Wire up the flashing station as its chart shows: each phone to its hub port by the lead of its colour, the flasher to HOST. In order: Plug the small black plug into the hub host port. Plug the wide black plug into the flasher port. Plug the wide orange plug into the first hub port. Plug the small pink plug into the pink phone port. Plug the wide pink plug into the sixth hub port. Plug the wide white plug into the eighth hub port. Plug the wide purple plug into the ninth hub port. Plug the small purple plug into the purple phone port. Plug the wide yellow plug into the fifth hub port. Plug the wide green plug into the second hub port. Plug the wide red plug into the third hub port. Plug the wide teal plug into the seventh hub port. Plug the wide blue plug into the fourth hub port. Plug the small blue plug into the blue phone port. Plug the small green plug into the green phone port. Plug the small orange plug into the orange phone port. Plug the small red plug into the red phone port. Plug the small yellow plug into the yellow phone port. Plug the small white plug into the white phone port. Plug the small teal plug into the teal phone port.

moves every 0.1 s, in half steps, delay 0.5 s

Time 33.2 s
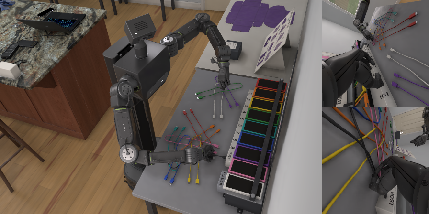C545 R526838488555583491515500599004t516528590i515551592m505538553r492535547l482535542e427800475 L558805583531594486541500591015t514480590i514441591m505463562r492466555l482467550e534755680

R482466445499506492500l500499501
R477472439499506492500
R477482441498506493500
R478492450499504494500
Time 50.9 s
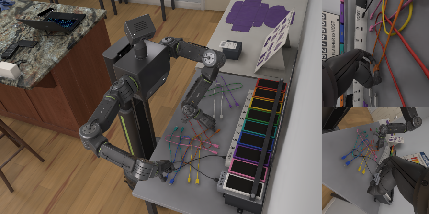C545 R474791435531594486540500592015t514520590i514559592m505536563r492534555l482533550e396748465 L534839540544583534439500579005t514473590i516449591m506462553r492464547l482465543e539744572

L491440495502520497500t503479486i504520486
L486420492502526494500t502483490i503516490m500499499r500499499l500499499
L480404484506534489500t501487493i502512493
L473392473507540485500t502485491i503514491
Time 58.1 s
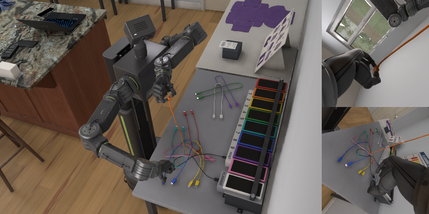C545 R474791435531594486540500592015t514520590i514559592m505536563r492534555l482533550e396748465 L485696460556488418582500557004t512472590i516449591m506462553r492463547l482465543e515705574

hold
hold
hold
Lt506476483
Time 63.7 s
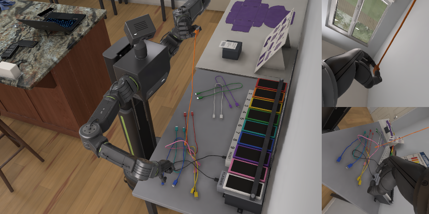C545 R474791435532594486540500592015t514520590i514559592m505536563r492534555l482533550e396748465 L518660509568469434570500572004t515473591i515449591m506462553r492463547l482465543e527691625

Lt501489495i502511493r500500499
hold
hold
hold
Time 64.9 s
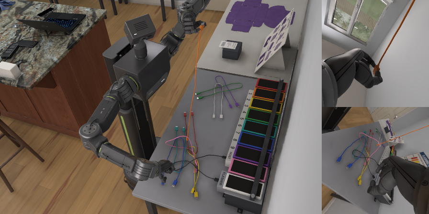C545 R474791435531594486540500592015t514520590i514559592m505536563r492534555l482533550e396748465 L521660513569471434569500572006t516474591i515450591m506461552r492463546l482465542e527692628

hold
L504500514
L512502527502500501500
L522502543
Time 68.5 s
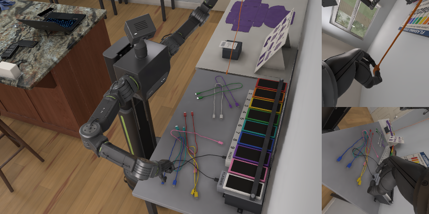C545 R474790435531594486540500592015t514520590i514559592m505536563r492534555l482533550e396748465 L587674629573471438564500577005t515473591i516449591m506462552r492463547l481465542e531746682

L497498500
L496498499
hold
L496498499
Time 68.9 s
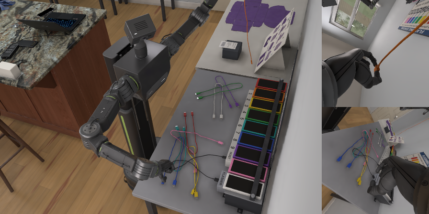C545 R474790435531594486540500592015t514520590i514559592m505536563r492534555l482533550e396748465 L587674630573470439564500577005t514473590i519450591m506461552r491463546l481464542e531746682

Lt502489494m500501501l500501500
L497498500
hold
hold
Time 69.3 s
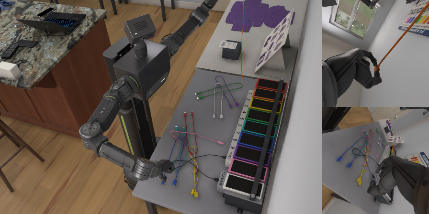C545 R474790435531594486540500592015t514520590i514559592m505536563r492534555l482533550e396748465 L587673630573470439564500577005t514473590i520450591m506461552r491463547l482464543e531746682

Lt503489495
hold
hold
hold
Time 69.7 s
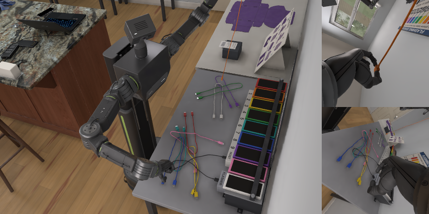C545 R474790435531594486540500592015t514520590i514559592m505536563r492534555l482533550e396748465 L586673629573470439564500577005t514473590i520450591m506462552r491463547l481465543e531746682

hold
hold
hold
hold
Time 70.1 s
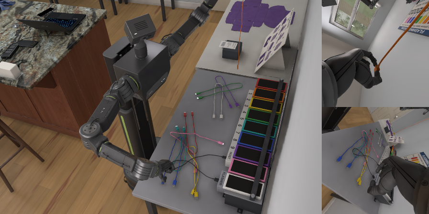C545 R474790435531594486540500592015t514520590i514559592m505536563r492534555l482533550e396748465 L587673629573470439564500577005t515473590i520450591m506462553r491463547l481465543e531746682

hold
hold
Lt504488495i498511493
hold
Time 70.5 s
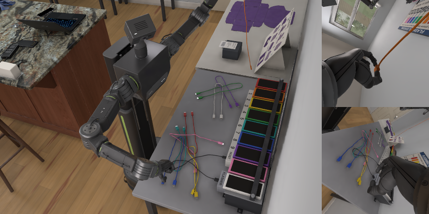C545 R474790435531594486540500592015t514520590i514559592m505536563r492534555l482533550e396748465 L587673629573470439564500577005t515473590i520450591m506462553r491463547l481465543e531746682

hold
Li501510494
hold
hold
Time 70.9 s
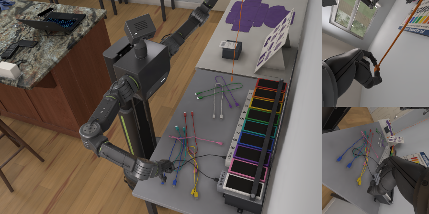C545 R474790435531594486540500592015t514520590i514559592m505536563r492534555l482533550e396748465 L587673629573470439564500577005t515473590i519450591m506462553r491463547l481465543e531746682

hold
hold
hold
hold
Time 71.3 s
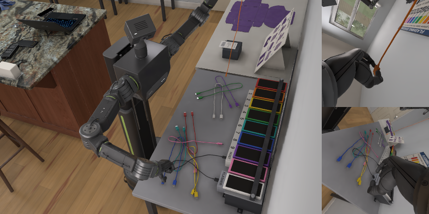C545 R474790435531594486540500592015t514520590i514559592m505536563r492534555l482533550e396748465 L587673629573470439564500577005t517474591i515450590m506462553r491463547l481465543e531746682

Lt500488494
hold
hold
hold
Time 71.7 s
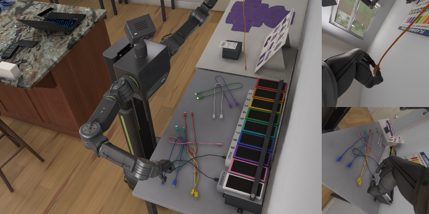C545 R474790435531594486540500592015t514520590i514559592m505536563r492534555l482533550e396748465 L587673629573470439564500577005t517474591i515450590m506462553r491463547l481465543e531746682

hold
hold
hold
hold
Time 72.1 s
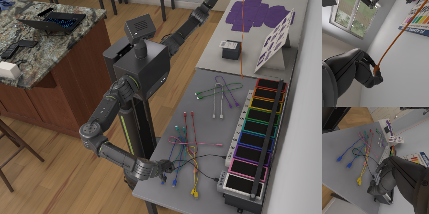C545 R474790435531594486540500592015t514520590i514559592m505536563r492534555l482533550e396748465 L587673629573470439564500577005t517474591i515450590m506462553r491463547l481465543e531746682

hold
hold
hold
hold
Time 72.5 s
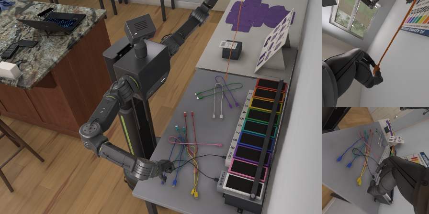C545 R474790435531594486540500592015t514520590i514559592m505536563r492534555l482533550e396748465 L587673629573470439564500577005t517474591i515450590m506462553r491463547l481465543e531746682

hold
Lt499488494
hold
hold
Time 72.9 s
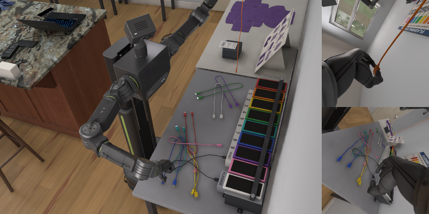C545 R474790435531594486540500592015t514520590i514559592m505536563r492534555l482533550e396748465 L587673629573470439564500577005t517474591i515450590m506462553r491463547l481465543e531746682

hold
hold
hold
hold
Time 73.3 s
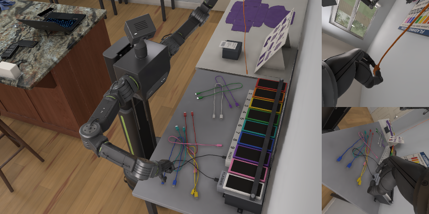C545 R474790435531594486540500592015t514520590i514559592m505536563r492534555l482533550e396748465 L587673629573470439564500577005t517474591i515450590m506462553r491463547l481465543e531746682

hold
hold
hold
hold
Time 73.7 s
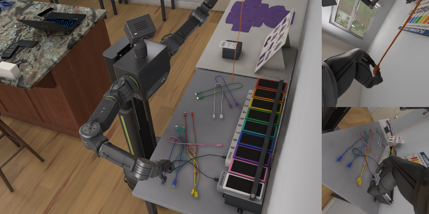C545 R474790435531594486540500592015t514520590i514559592m505536563r492534555l482533550e396748465 L587673629573470439564500577005t516474591i515449590m506462553r491463547l481465543e531746682

hold
hold
hold
hold
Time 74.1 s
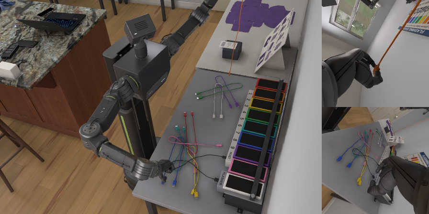C545 R474790435531594486540500592015t514520590i514559592m505536563r492534555l482533550e396748465 L587673629573470439564500577005t516474591i515449590m506462553r491463547l481465543e531746682

hold
Lt498488493
hold
hold
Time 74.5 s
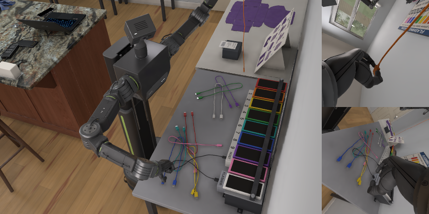C545 R474790435531594486540500592015t514520590i514559592m505536563r492534555l482533550e396748465 L587673629573470439564500577005t516474591i515449590m506462553r491463547l481465543e531746682

hold
hold
hold
hold
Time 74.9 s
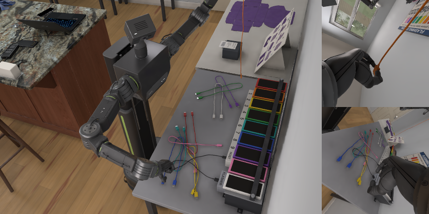C545 R474790435531594486540500592015t514520590i514559592m505536563r492534555l482533550e396748465 L587673629573470439564500577005t515474591i515449591m506462553r491463547l481465543e531746682

hold
hold
hold
L493516499
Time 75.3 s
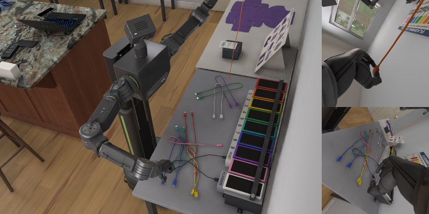C545 R474790435531594486540500592015t514520590i514559592m505536563r492534555l482533550e396748465 L587673629573470439564500577005t513474590i515449591m506462553r491463547l481465543e531746682

L486536499
L475556503502500501500
Re502500497 L466566511t502487494i503512493e465558528
L452570519t502484492i503514491
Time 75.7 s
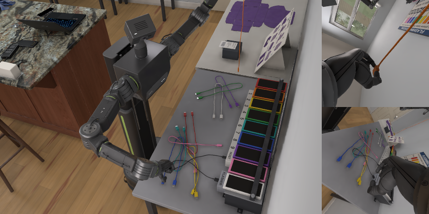C545 R474790435531594486540500592015t514520590i514559592m505536563r492534555l482533550e396748465 L587673629573470439564500577005t513474590i515449591m506462553r491463547l481465543e531746682

L446568524502500501500t503482490i501516489
L450556522t504480488i498517488
L458542518503502502500t505478486i502520485
L460540519505502504500t506476484i504522482
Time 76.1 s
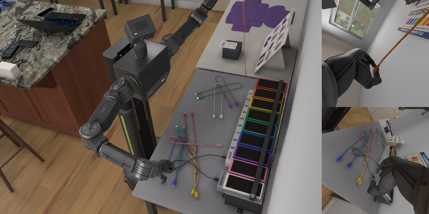C545 R474791435531594486540500592015t514520590i514559592m505536563r492534555l482533550e396748465 L584680629574471439564500577005t513474590i515449591m506462553r491463547l481465543e527752686

L454546523505502507500
L439562529508502509500t505478485i504520484
L427578534513502516500t505475483i505522482
L420592537518504522500
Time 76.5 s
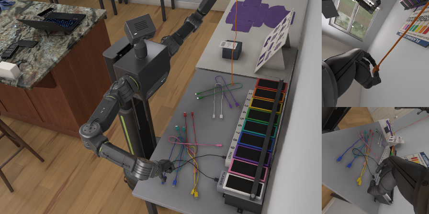C545 R474790436531594486540500592015t514520590i514559592m505536563r492534555l482533550e396748465 L576690633574471440563500578005t512473590i516449591m506462553r491463547l481465543e520762690

L418602537525504530500e435556508
L418608533531506535500
L421612527535506540500e423530511
L425612515541506545500e381482528
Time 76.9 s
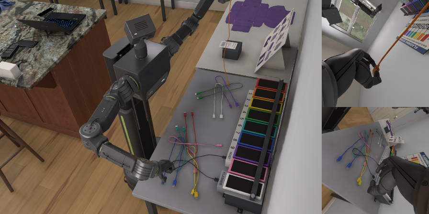C545 R474791435531594486540500592015t514520590i514559592m505536563r492534555l482533550e396748465 L568699636575476438564500577005t514473591i516449591m506462553r491463547l481465543e512771692

L428606502544506550500e345428538
L438584492541506545500e357398533
L453560486534506537500e391396522
L470540484526506528500e433416511
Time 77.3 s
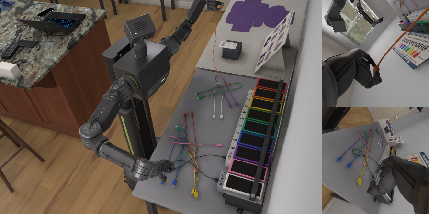C545 R474790435531594486540500592015t514520590i514559592m505536563r492534555l482533550e396748465 L555717642576497435565500576005t514473591i515449591m506462553r491463547l481465543e500779693

L481534482521504522500t504477484i505521484e461438505
L480544474523504526500t503481488i504517488m500499499r500500499l500499499e473448502
L474560462529504531500t502486491i503513491e482452501
L472570448532502533500t501489494i502511494e492452501
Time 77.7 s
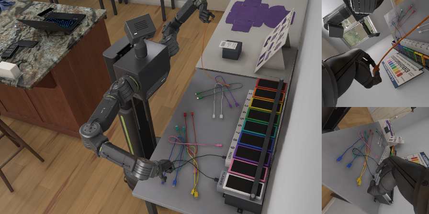C545 R474790436531594486540500592015t514520590i514559592m505536563r492534555l482533550e396748465 L544734642571531436567500574005t514473591i515449591m506462553r491463547l481465543e478768699

L476572440528502529500t501487493i502512493e499460502
L484560446520500520500t502484491i503514491l501500501
L492546458513500513500t502482489i504516489m500501501r500500501
L498542460508498509500t502479487i504518487
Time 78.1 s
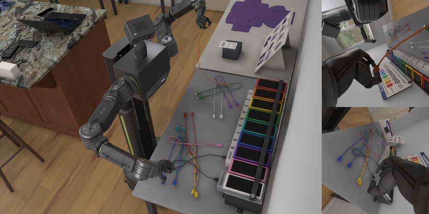C545 R474791435531594486540500592015t514520590i514559592m505536563r492534555l482533550e396749465 L540742638563549440569500573005t515473591i515449591m506462552r491463546l481465542e472758699

L504550452507498508500t503477485i505520485
L514566440507498508500t503475483i505522483
L525574433507500508500
L528564445505502507500t503474482i505523482
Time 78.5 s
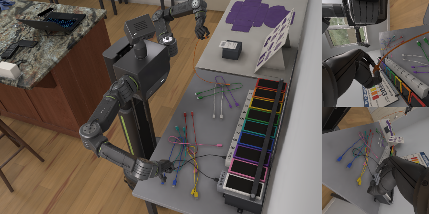C545 R474791435531594486540500592015t514520590i514559592m505536563r492534555l482533550e396748465 L536754629554567449569500572006t515473591i515449591m506461552r491463546l481464542e472752699

L525548461i505523482
L528542471502502501500
L533550470502500501500
L550570466503498502500
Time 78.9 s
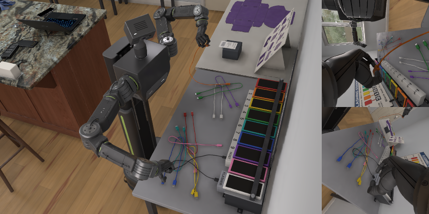C545 R473790435531594486540500592015t514520590i514559592m505536563r492534555l482533550e396748465 L537763621551572452569500573005t515473591i515449591m506462553r491463547l482464543e478749700

L565588459502494501500
L575602460501492498500
L578608462501488498500
L580610466500486497500
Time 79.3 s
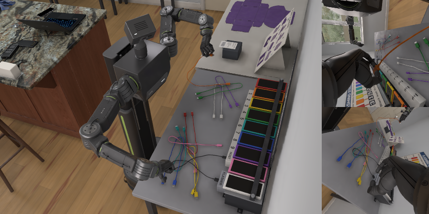C545 R474791435531594486540500592015t514520590i514559592m505536563r492534555l482533550e396748465 L542772613548574453569500572005t515473591i516449591m506462553r491463547l482464543e488748699

L578610469500484497500
L573610471500484497500
L567606474500486497500
L554592476500488497500
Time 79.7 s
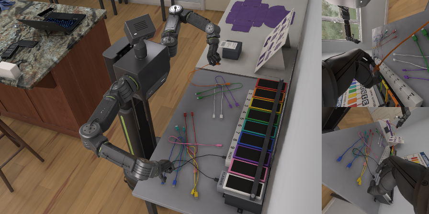C545 R474791435531594486540500592015t514520590i514559592m505536563r492534555l482533550e396748465 L553787607548575455567501574005t514473591i516449591m506462553r491463547l482464543e503748697

L542574482500490497500
L531558489501492498500
L526550490501494498500
L530554488501494498500
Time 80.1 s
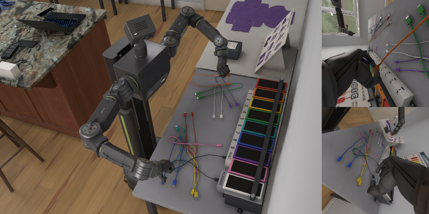C545 R474790435531594486540500592015t514520590i514559592m505536563r492534555l482533550e396748465 L566805601552575459561501579004t514473591i516449591m506462553r491463547l482464543e517751691

L536562483501494498500
L542564482500494500500
L542560482
L541550484
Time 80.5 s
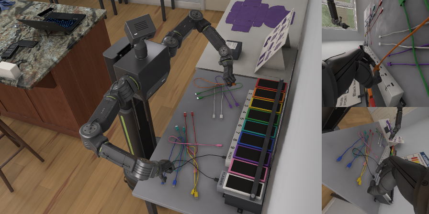C545 R474790435531594486540500592015t514520590i514559592m505536563r492534555l482533550e396748465 L573818598554575461557501582005t514473591i516449591m506462553r491463547l482464543e525754687

L535542484
L523526490
hold
Lt503477485i504521485r500500499
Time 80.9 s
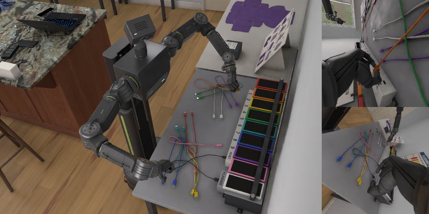C545 R474791435531594486540500592015t514520590i514559592m505536563r492534555l482533550e396748465 L580828595556575463555500584005t514473591i516449591m506462553r491463547l482464543e533758681

Lt502482489i503517489m500499499l500500499
Lt502486493i502513492
Lt502487493
hold
